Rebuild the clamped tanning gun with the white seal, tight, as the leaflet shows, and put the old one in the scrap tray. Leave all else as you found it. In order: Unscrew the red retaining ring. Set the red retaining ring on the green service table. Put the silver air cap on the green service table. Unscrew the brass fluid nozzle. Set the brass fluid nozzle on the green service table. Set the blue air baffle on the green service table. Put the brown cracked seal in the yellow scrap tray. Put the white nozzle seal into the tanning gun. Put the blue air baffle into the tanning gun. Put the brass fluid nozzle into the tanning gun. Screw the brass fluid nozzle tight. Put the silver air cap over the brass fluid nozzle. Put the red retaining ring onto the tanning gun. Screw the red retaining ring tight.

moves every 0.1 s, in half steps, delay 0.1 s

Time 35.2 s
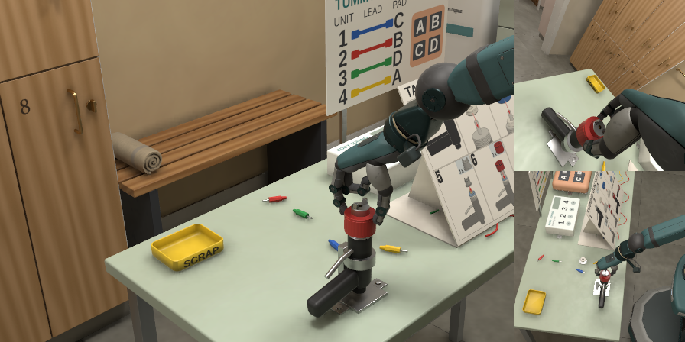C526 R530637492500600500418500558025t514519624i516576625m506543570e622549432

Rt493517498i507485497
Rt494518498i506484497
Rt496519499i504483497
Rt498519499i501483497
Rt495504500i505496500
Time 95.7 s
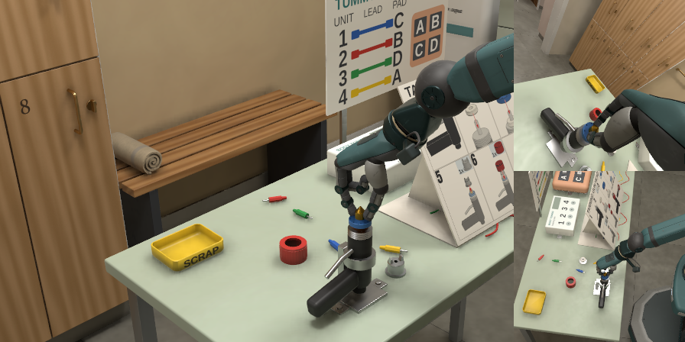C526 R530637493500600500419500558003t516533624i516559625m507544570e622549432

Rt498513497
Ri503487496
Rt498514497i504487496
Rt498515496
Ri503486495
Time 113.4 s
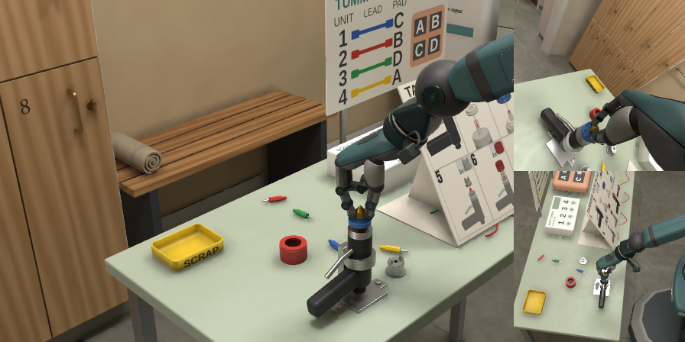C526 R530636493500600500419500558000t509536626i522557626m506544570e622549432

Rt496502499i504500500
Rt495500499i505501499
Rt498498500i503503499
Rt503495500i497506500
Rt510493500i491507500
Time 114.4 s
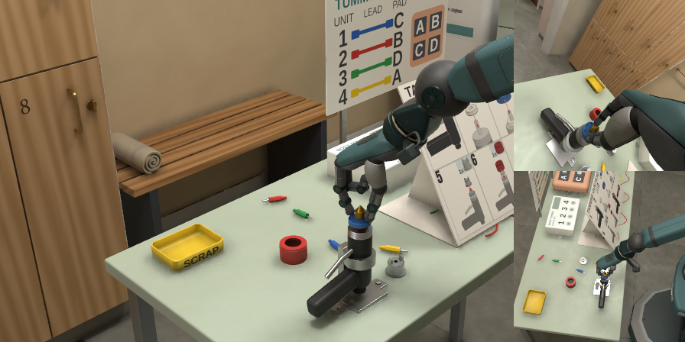C526 R530637493500600500419500558007t516532625i516563625m506544570e622549432

Rt498513497
Rt497513496i502488496
Rt498514496i503488496
Rt498515496
Ri504488496
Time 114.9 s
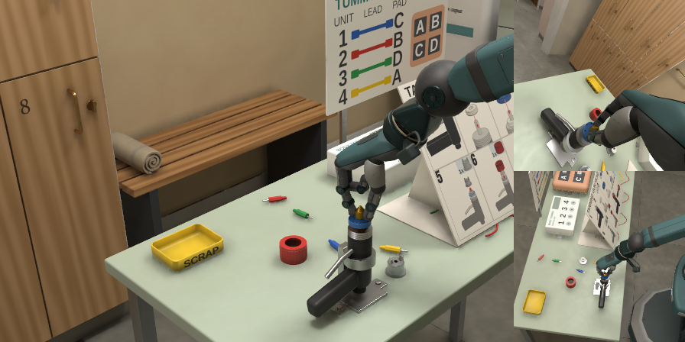C526 R530636493500600500419500558002t514534626i516558626m506544570e622549432

Rt499516497i503487496
Rt499517497
Ri501487496
Ri500487496
Rt496503499i503498500
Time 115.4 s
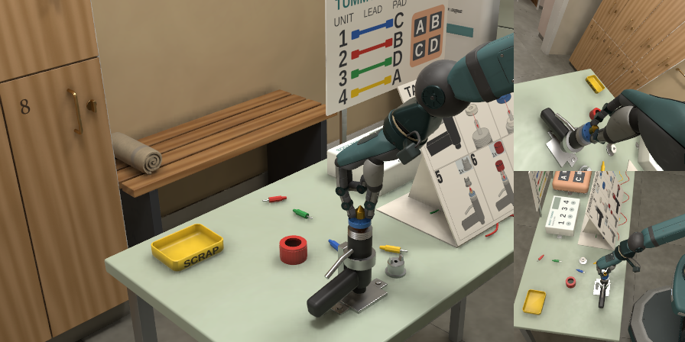C526 R530636493500600500419500558000t509536626i522557626m506544570e622549432

Rt495500499i505501500
Ri504502499
Rt500496500i500505499
Rt507493500i494507500
Rt512493500i489507500
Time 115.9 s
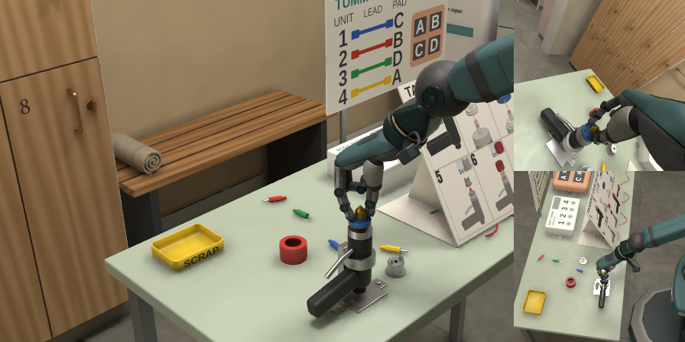C526 R530637493500600500419500558000t503537625i528557625m506544570e622549432

Rt512495500i489504500
Rt508502500i494498500
Rt504509498i499491498
Rt501515497i501485497
Rt498514497i502487497
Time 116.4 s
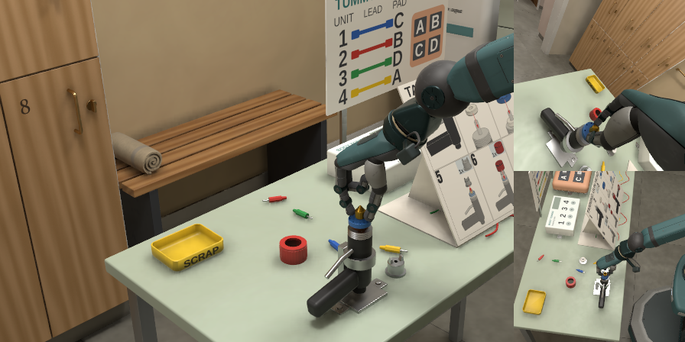C526 R530637493500600500419500558006t516532625i516563626m506544570e622549432

Ri502488497
Rt498514496
Ri503488496
Rt498515496
Rt498516497i503487496
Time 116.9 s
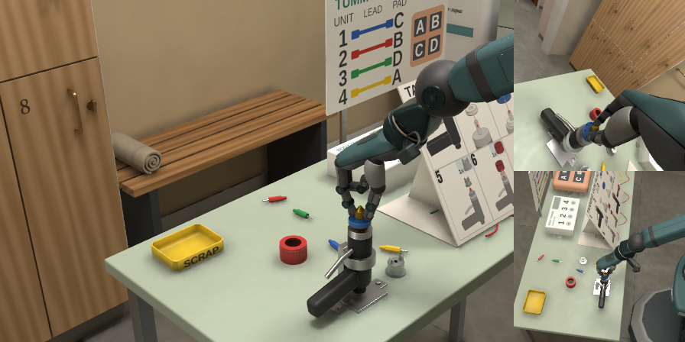C526 R530636493500600500419500558002t514534626i517559626m506544570e622549432

Rt499516497i503487496
Rt500517497i502487496
Ri501487496
Rt497504499i503498500
Rt495501499i504500500
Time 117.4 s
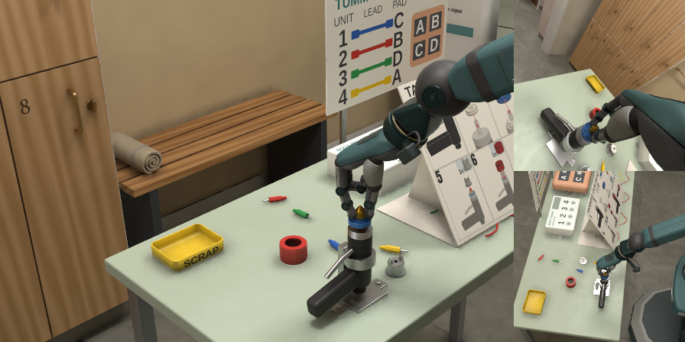C526 R530636493500600500419500558000t507537626i523556626m506544570e622549432

Rt495500499i505501499
Rt499497500i502503500
Rt504494500i496506500
Rt511493500i490507500
Rt513494500i488506500
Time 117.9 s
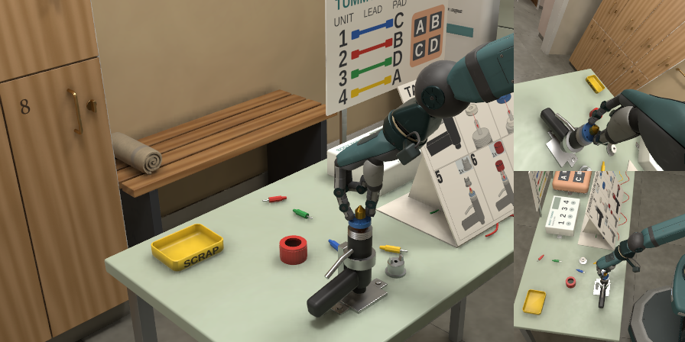C526 R530637493500600500419500558000t504536625i527559626m506544570e622549432

Rt510499500i492501500
Rt505506499i497494499
Rt502513497i501487497
Rt501515497i502485497
Rt498513497i502488497
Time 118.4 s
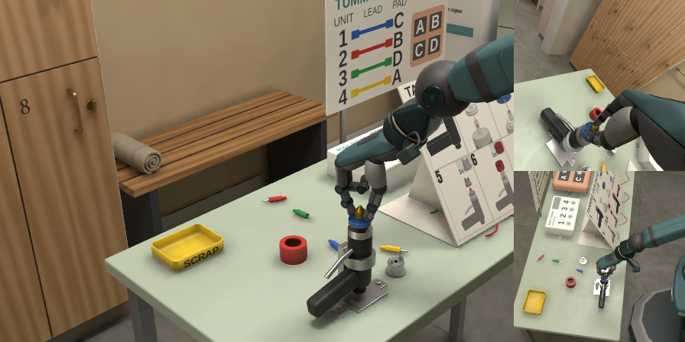C526 R530637493500600500419500558004t516533625i516561625m506544570e622549432

Ri502488496
Rt498514496
Rt498515496i503488495
Rt498516496
Ri504487496
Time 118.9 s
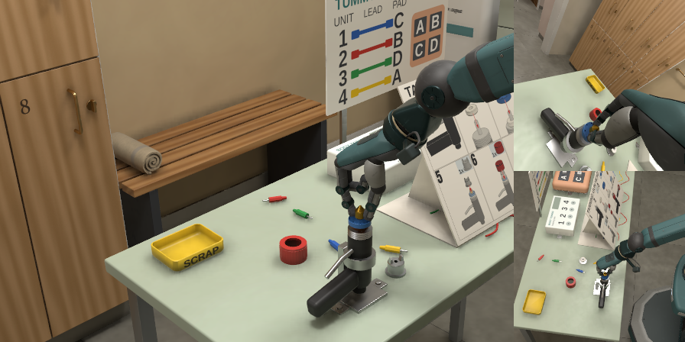C526 R530636493500600500419500558002t514534626i517558626m506544570e622549432

Rt500517497
hold
Ri500487496
Rt496502499i504499500
Rt494500499i505501500
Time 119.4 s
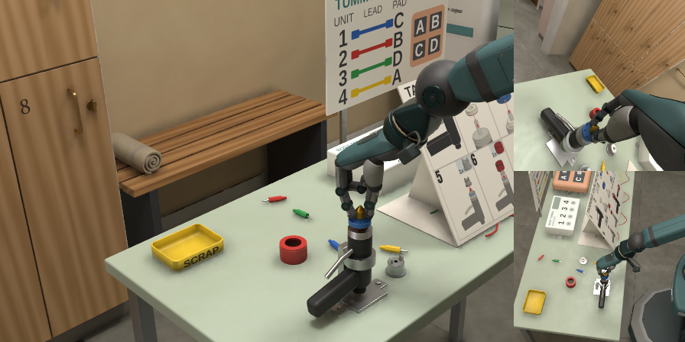C526 R530636493500600500419500558000t508537626i523556626m506544570e622549432

Rt496499500i503503500
Rt501496500i498506500
Rt508493500i492507500
Rt513493500i488506500
Rt511496500i490503500
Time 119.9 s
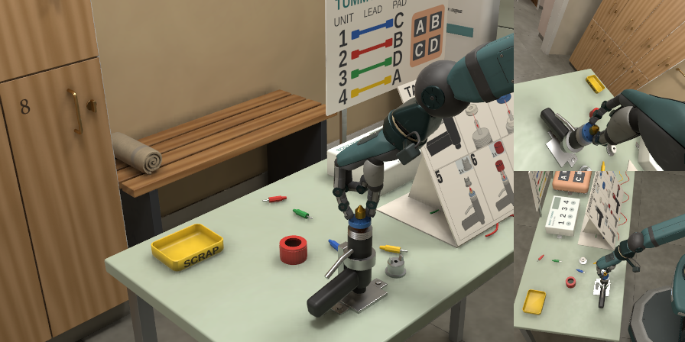C526 R530637493500600500419500558002t505535625i525561626m506544570e622549432

Rt507503499i495496499
Rt503511498i500489498
Rt501515497i502485497
Rt498514497i502487497
hold
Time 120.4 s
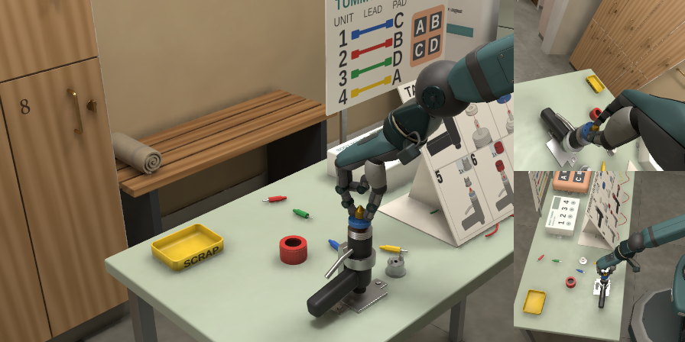C526 R530637493500600500419500558003t516534625i516559625m506544570e622549432

Rt498514496i502488496
Ri503488495
Rt498515496i504487495
Rt498516497i504487496
Rt499517497i503487496
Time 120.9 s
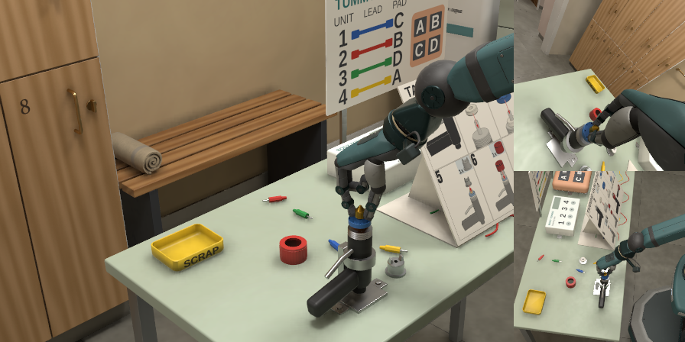C526 R530636493500600500419500558002t513534625i518558625m506544570e622549432

hold
Rt503516497i500487496
Rt497503499i503498500
Rt495500499i505500500
Rt495499499i504502499
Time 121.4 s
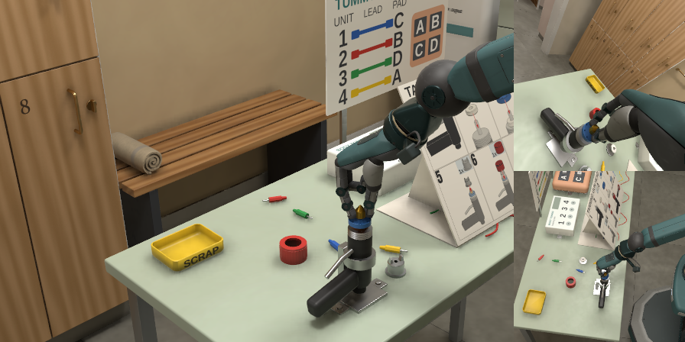C526 R530636493500600500419500558000t507538626i524556626m506544570e622549432

Rt499497500i500504500
Rt506494500i495507500
Rt512493500i489507500
Rt513495500i489505500
Rt509500500i493499500
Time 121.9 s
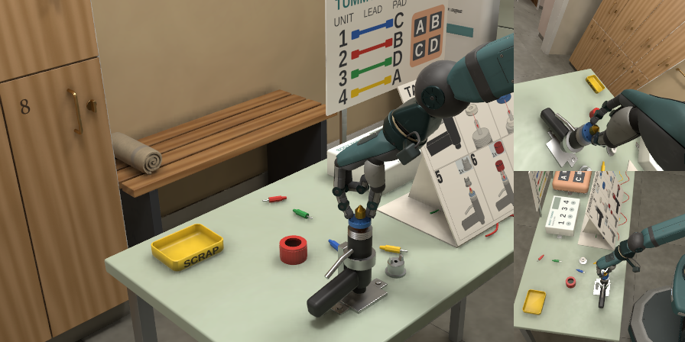C526 R530637493500600500419500558005t508533625i523562626m506544570e622549432

Rt504508499i498492499
Rt501514497i501486497
Rt498514497i502486497
hold
Rt498513497i502488496
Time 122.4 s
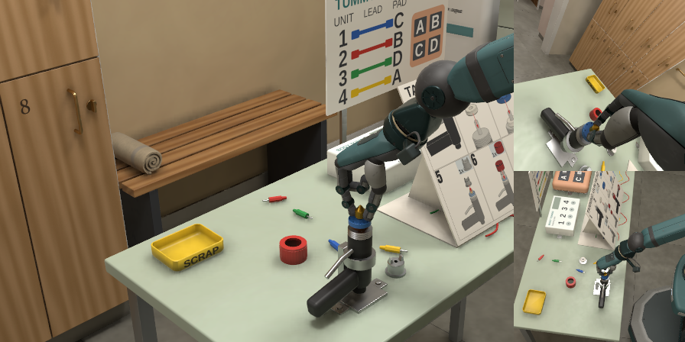C526 R530637493500600500419500558002t515534625i516559626m506544570e622549432

Rt499514496i503488495
Rt498515496
Rt498516496i504487496
Rt499516497i503487496
Rt500517497
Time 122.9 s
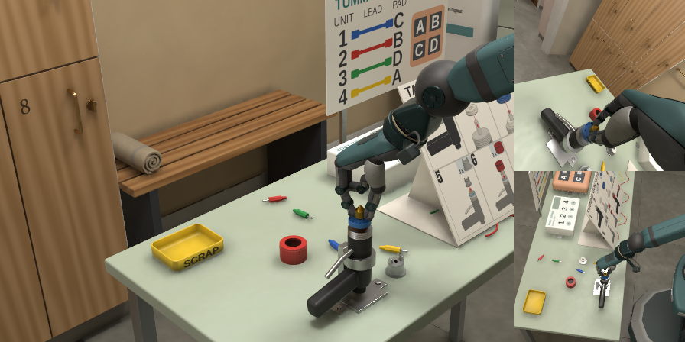C526 R530636493500600500419500558002t513534626i518558625m506544570e622549432

Ri501487496
Rt496504499i503497500
Rt495502499i504499500
Rt495500499i505501499
Rt498498500i503503499
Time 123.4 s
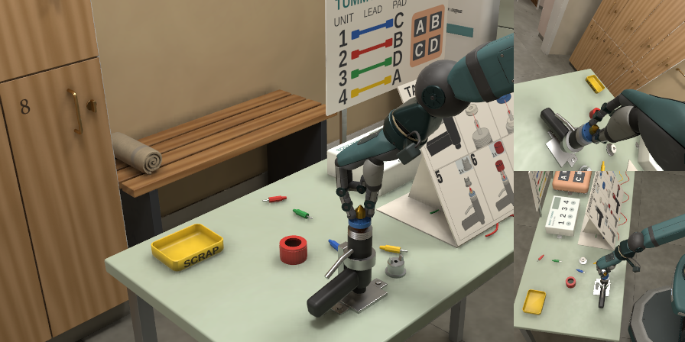C526 R530636493500600500419500558000t505538625i525556626m506544570e622549432

Rt503495500i497506500
Rt510493500i491507500
Rt513494500i487506500
Rt511497500i491502500
Rt506504499i496495499
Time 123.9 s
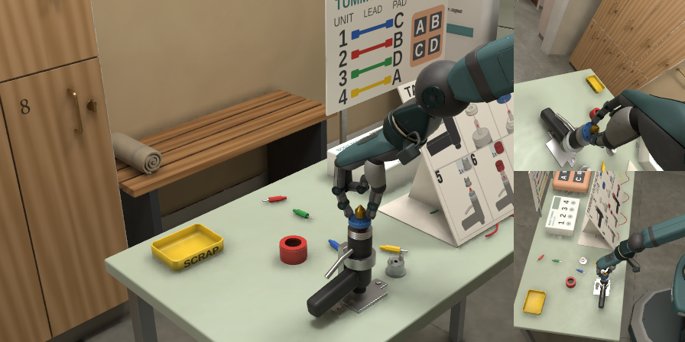C526 R530637493500600500419500558006t510532625i520563625m506544570e622549432

Rt502512498i500488498
Rt501515497i502485497
Rt498513497
Rt498513496i502488496
Rt498514496i503488496
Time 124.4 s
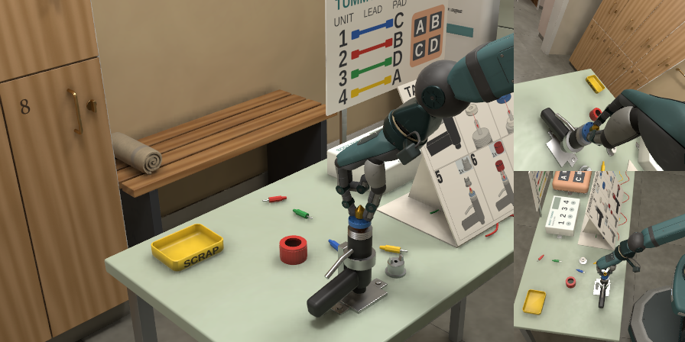C526 R530636493500600500419500558002t515534625i516559626m506544570e622549432

Rt498515496
Ri504488496
Rt498516497i503487496
Rt500516497i503487496
Rt501517497i501487496
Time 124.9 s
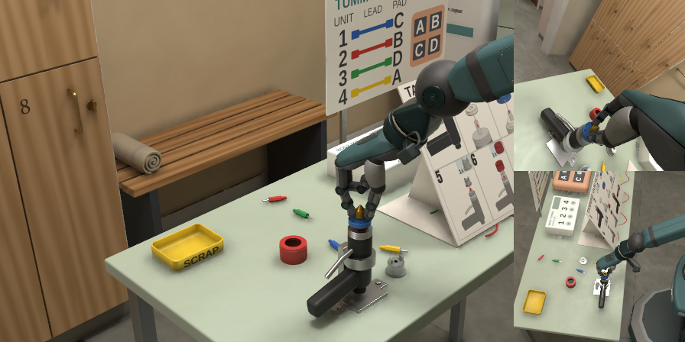C526 R530636493500600500419500558001t511535626i520558626m506544570e622549432

Ri500487496
Rt496503499i503499500
Rt495500499i505501500
Rt495499499i504502499
Rt500496500i500505500
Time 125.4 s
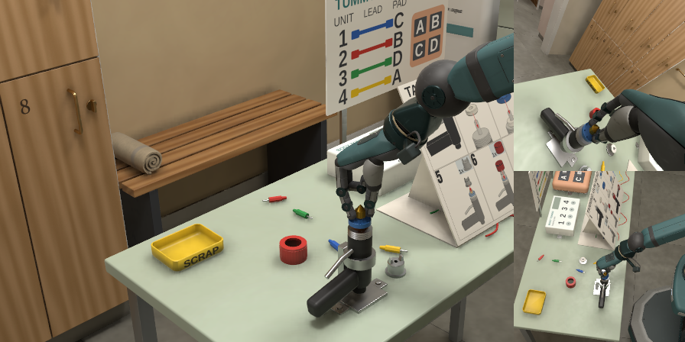C526 R530636493500600500419500558000t505538625i525556626m506544570e622549432

Rt507493500i494507500
Rt512493500i488507500
Rt512495500i489504500
Rt508502500i494498500
Rt504509498i499490498
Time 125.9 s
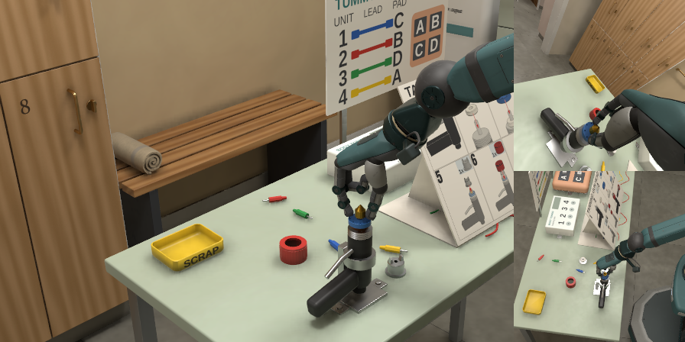C526 R530637493500600500419500558008t513531625i518564626m506544570e622549432

Rt501515497i501485497
Rt498514497i502487497
Ri502488497
Rt498514497
Rt498514496i503488495
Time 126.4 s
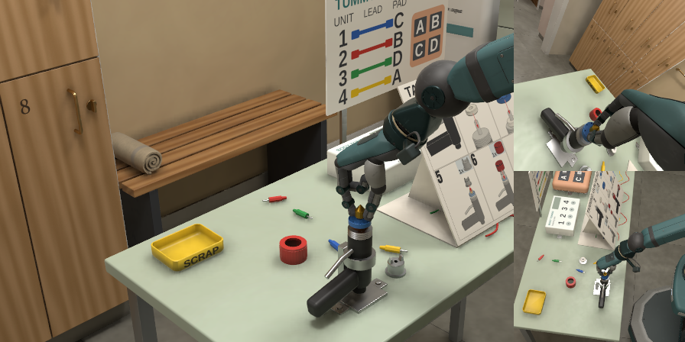C526 R530636493500600500419500558002t515534625i516559626m506544570e622549432

Rt498515496
Rt499516496i504487495
Ri503487496
Rt500517497
Rt502516497i500487496
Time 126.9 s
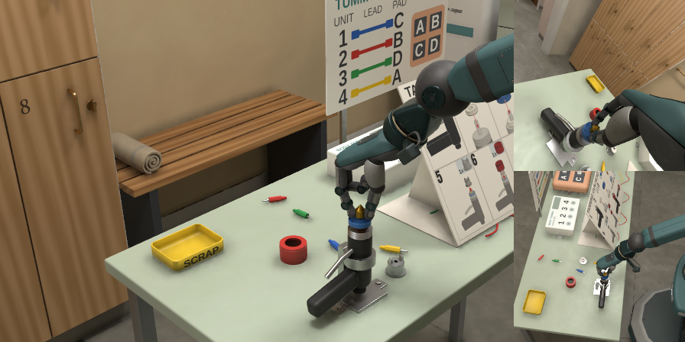C526 R530636493500600500419500558000t510536626i521558625m506544570e622549432

Rt496504500i502498500
Rt495501499i504500500
Rt495500499i505501500
Rt498498500i502503500
Rt504494500i496506500
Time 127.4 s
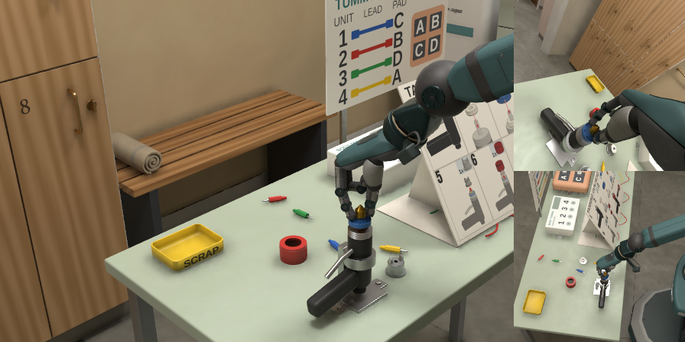C526 R530637493500600500419500558000t503538625i527556626m506544570e622549432

Rt511493501i490507500
Rt513494500i488505500
Rt510498500i492501500
Rt505506499i497494499
Rt502513497i501487497
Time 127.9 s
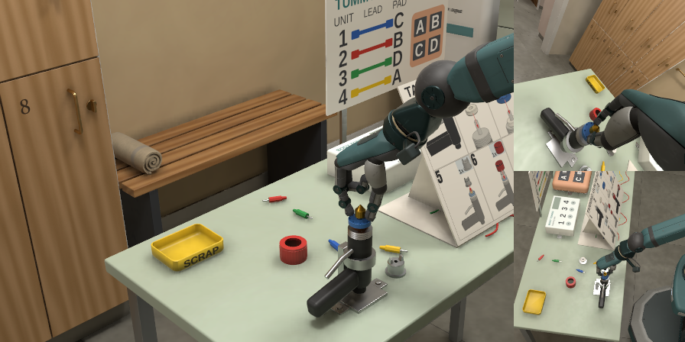C526 R530637493500600500419500558008t515531625i516564626m506544570e622549432

Rt501515496i502485496
Rt498513497
hold
Rt498514496i503488496
hold
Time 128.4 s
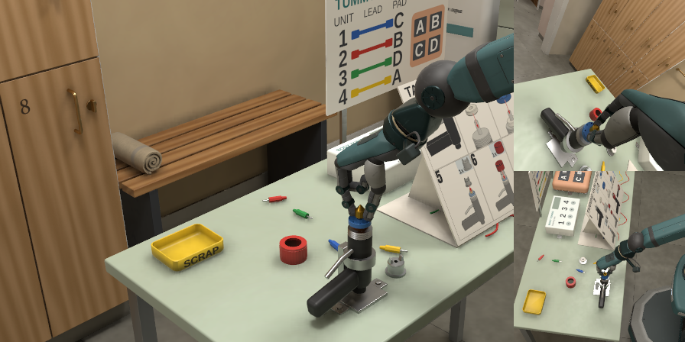C526 R530637493500600500419500558002t515534626i516559625m506544570e622549432

Rt498515496i504487496
Rt499516497
Rt499516497i502487496
Ri501487496
hold
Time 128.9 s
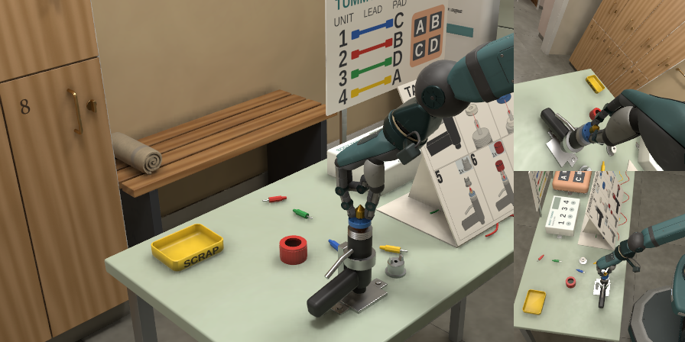C526 R530636493500600500419500558001t510535626i521558626m506544570e622549432

Rt503510498i501492497
Rt498503499i502499499
Rt495499500i504503500
Rt496498500i502504500
Rt501496500i498505500
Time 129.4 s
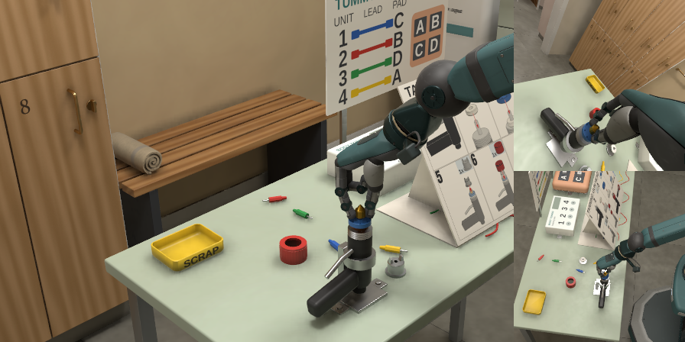C526 R530636493500600500419500558000t505537626i525557626m506544570e622549432

Rt507495500i494505500
Rt510495500i492504500
Rt499500500i501500500
Rt502500500i498500500m500500502
Rt504498499i496501500m500499505
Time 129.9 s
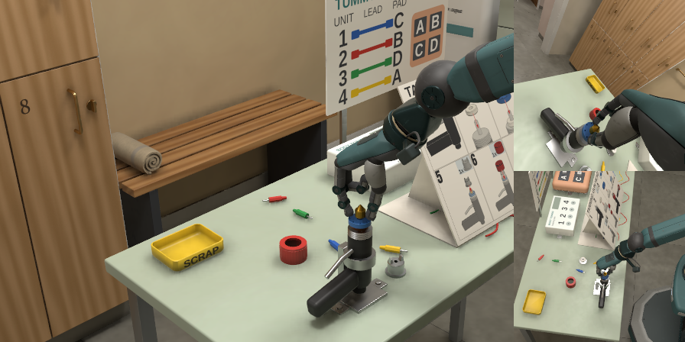C526 R530637493500600500419500558007t511531626i520563626m506544570e622549432

hold
hold
R500496500
R500494500i499500500
R500494500
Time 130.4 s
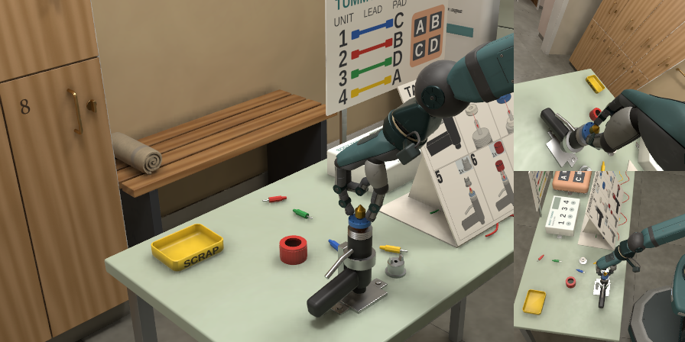C526 R530637493500600500419500558009t515530625i516564626m506543574e622549432

hold
hold
hold
Rt500507500i500494500
hold
Ri501493500
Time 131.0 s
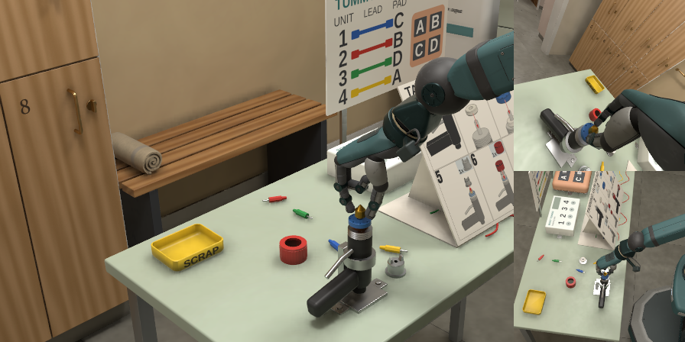C526 R530636493500600500419500558005t515532625i515562626m506543574e622549432

Rt500501499i501493499
Rt501506498i501495498m500500499
Rt501510497i501492497m500500497
Rt501515496i502489496
Rt501514496m500500497
R500498500t501513496m500500497
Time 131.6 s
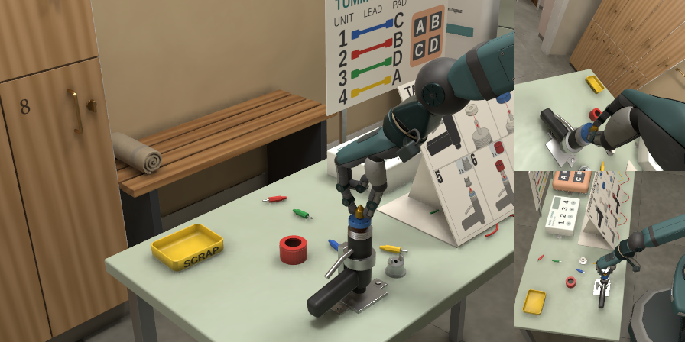C526 R530636493500600500419500558002t515534625i516559626m506543572e622549432

R500496500m500500497
R500494500m500500497
R500492500
R500492500m500500497
hold
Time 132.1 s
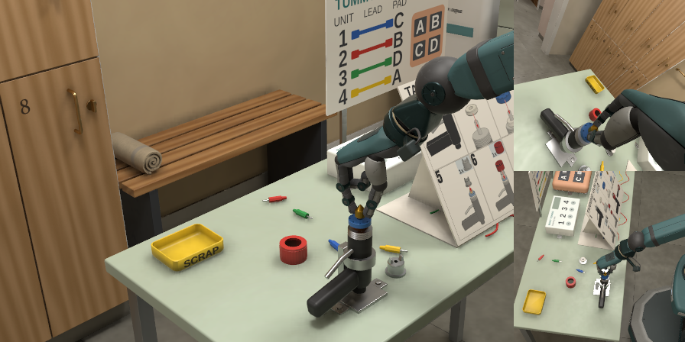C526 R530635493500600500419500558002t515534625i516559626m507543569e622549432

hold
Rm500500497
hold
R500498500t501506498i501494498m500500499
R500506500t500501500i500501500m500500502
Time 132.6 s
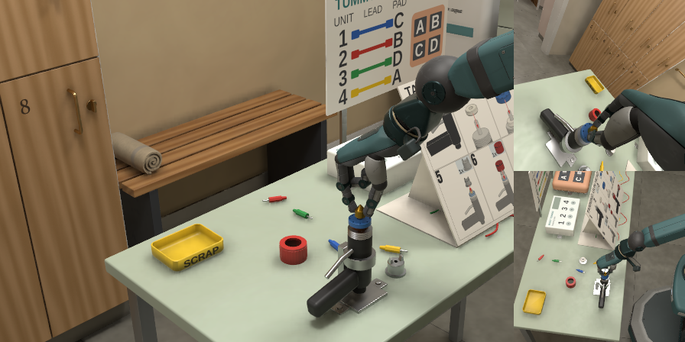C526 R530635493500600500419500558002t515534625i516559626m507544565e623549432

R500508500t500498500i500502500
R500506500t500496500i499504500
Rt500490499i499510499m500500502
R500502500m500501503
Rt500494500i500506500m500501504
